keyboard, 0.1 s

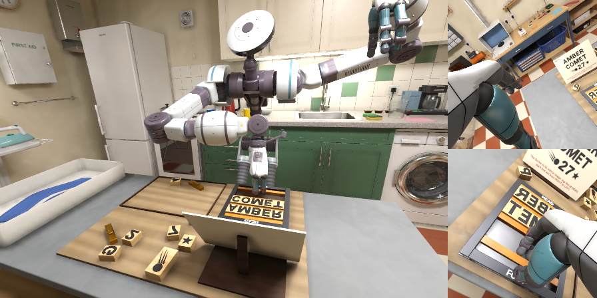R 134 426 755, 9 96 26, -29 28 -92, 21, tips 21 37 153, 30 79 155, 6 79 154. L 444 -59 646, 0 100 0, 31 0 95, 119, tips 21 14 152, 30 -130 154, 6 -130 154. Base. Camera 1288, -2 32 95, 100 5 0

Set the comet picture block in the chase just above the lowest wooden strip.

R> r3 s1
